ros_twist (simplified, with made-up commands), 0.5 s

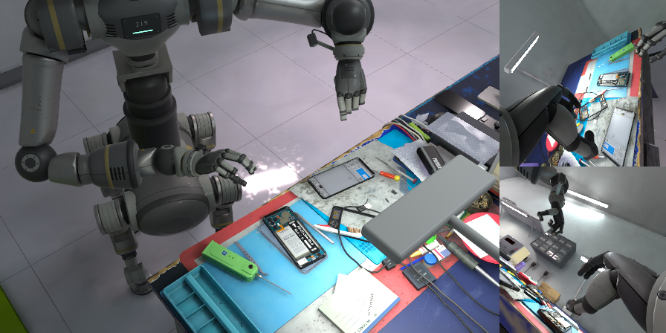R 546 145 84, 65 68 -35, 24 26 94, 45, tips 13 9 105, 20 65 105, 5 68 105, -8 34 56, -18 32 50. L 530 373 198, 7 7 -99, -93 38 -4, 29, tips 13 -11 92, 13 -67 92, 5 -36 62, -9 -34 55, -18 -33 50. Camera 1293 -98 952, -65 22 -73, 31 95 1

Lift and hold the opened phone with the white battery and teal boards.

right_twist: {linear: {x: -0.013, y: 0.032, z: -0.063}, angular: {x: 0.13, y: -0.14, z: -0.25}}
right_gripper: {position: 0.027}
right_thumb: {thumb_x: 0.000, thumb_y: 0.014, thumb_z: -0.002}
right_index: {index_x: 0.000, index_y: -0.005, index_z: -0.002}
right_middle: {middle_x: 0.000, middle_y: -0.010, middle_z: -0.002}
right_ring: {ring_x: 0.000, ring_y: 0.000, ring_z: 0.000}
right_little: {little_x: 0.000, little_y: 0.000, little_z: 0.000}
left_twist: {linear: {x: 0.180, y: -0.103, z: -0.097}, angular: {x: 0.16, y: -0.12, z: -0.70}}
left_gripper: {position: 0.016}
left_thumb: {thumb_x: 0.002, thumb_y: -0.005, thumb_z: -0.001}
left_index: {index_x: 0.001, index_y: 0.014, index_z: 0.000}
left_middle: {middle_x: 0.000, middle_y: 0.000, middle_z: 0.000}
left_ring: {ring_x: 0.000, ring_y: 0.000, ring_z: 0.000}
left_little: {little_x: 0.000, little_y: 0.000, little_z: 0.000}
